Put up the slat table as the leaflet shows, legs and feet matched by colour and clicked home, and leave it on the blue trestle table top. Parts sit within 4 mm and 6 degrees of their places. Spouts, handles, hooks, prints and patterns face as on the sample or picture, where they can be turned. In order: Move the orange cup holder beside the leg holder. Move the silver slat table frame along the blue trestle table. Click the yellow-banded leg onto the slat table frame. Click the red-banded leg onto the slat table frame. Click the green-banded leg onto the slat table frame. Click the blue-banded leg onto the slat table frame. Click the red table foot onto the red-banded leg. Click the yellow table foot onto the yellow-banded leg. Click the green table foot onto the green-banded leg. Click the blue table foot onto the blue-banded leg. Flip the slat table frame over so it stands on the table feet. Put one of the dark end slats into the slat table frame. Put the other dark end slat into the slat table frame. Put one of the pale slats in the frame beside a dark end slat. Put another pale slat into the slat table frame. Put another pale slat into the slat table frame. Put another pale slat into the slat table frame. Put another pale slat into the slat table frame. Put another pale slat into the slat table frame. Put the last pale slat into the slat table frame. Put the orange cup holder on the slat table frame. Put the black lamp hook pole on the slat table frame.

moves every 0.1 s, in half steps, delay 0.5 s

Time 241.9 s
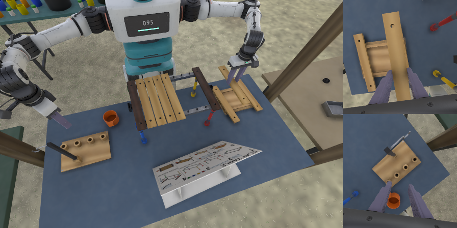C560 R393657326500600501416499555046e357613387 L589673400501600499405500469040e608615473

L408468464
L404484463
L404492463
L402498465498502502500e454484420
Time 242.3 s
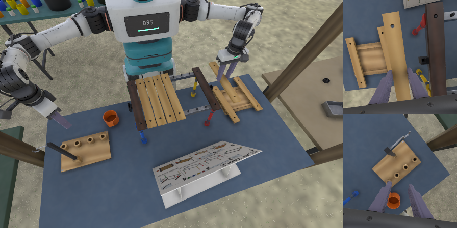C560 R393657326500600501416499555046e357613387 L571660395500600499405500469040e607613457

L400502465e449480424
L405506467
L411508468
L427510475
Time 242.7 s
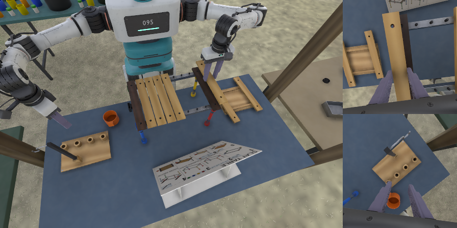C560 R393657326500600501416499555046e357613387 L550653387501600500405501469040e601605439

L446508483
L467504489
L486500495500500500500
hold
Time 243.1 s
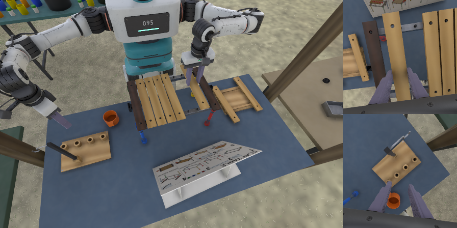C560 R393657326500600501416499555046e357613387 L529654380500600500405500470040e589602422

hold
hold
hold
L502516500
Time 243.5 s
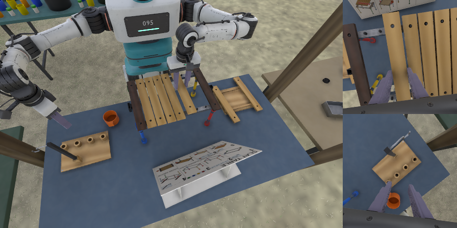C560 R393657326500600501416499555046e357613387 L516655376500600499405500470040e581601413

L502530500
L502528500
L500518498
L500510500
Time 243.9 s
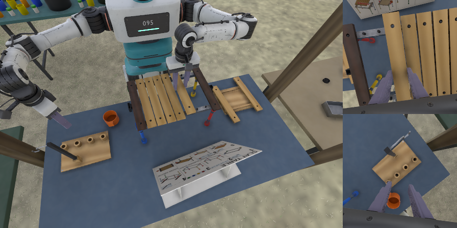C560 R393657326500600501416499555046e357613387 L516655375500600500405500470040e580601412

L500506500500500500516
hold
hold
hold
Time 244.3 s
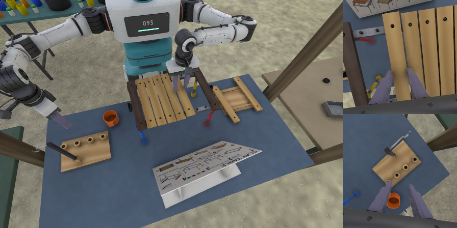C560 R393657326500600501416499555046e357613387 L516660375500600500405500470040e581604412

hold
hold
hold
hold
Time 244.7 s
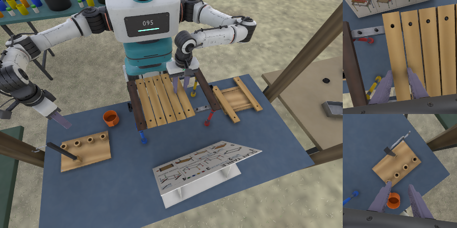C560 R393657326500600501416499555046e357613387 L516662375500600500404500470040e581605412

L500490500
L504480502
L527478508500502500500
L556482515498502500500
L580482521498502500500
L597480523498502498500e559496571
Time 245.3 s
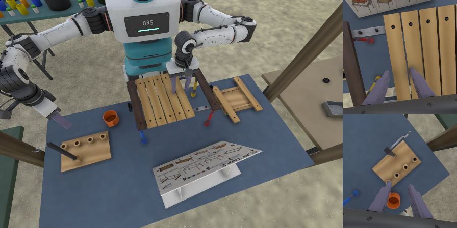C560 R393657326500600501416499555046e357613387 L516661375500600500405500470056e581605412

L601484525498502498500e558498579
L601488527
L603496527500502498500
L603504527
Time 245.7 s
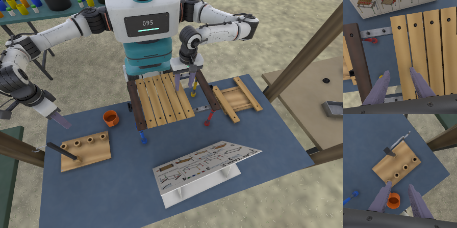C560 R393657326500600501416499555046e357613387 L522657377500600499404500471056e585604417

L601514525
L599526525502498500500
L591544524502496500500
L578564521502496500500
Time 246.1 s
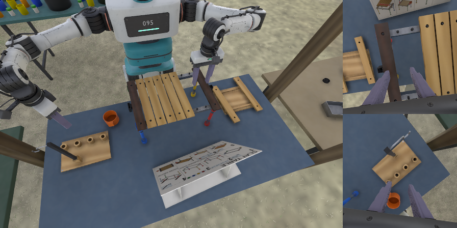C560 R393657326500600501416499555046e357613387 L544654382500600497404499472056e598604433

L562580516502496498500
L549590512e504518540
L541596510500496500500e503514532
L535598509500496500500
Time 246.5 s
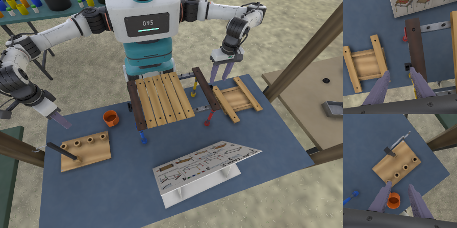C560 R393657326500600501416499555046e357613387 L566657388500600497404499473056e605609451

L531594509500496500500
L529586507
L520566504502498500500
L514544503
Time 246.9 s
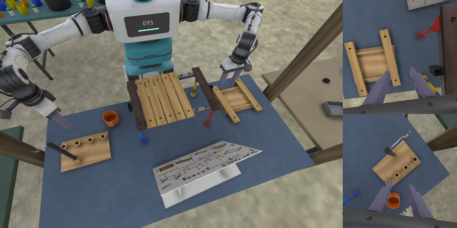C560 R393656326500600501416499555046e357613387 L581673391500600498404500470056e608614462

L506522501
hold
hold
hold
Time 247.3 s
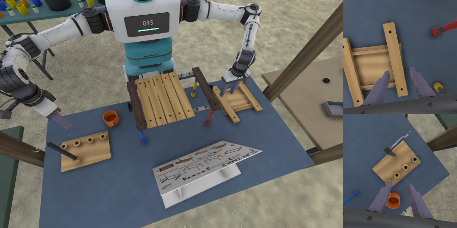C560 R393657326500600501416499555046e357613387 L588694393500600499405499468056e608617466

hold
hold
L500514500500496500500
L502530498500494500500
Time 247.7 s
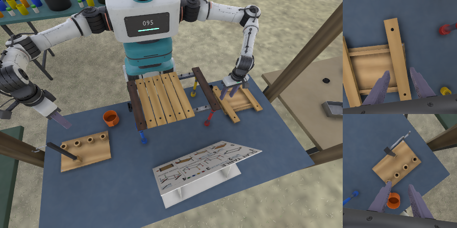C560 R393657326500600501416499555046e357613387 L590700394500600500405500467056e608619465

L502542498500494500500
L500546500
L500538500
L500524500
L500512500
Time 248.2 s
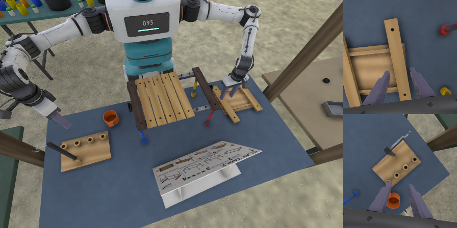C560 R393657326500600501416499555046e357613387 L590701394500600500406500466056e608619465

hold
hold
hold
hold
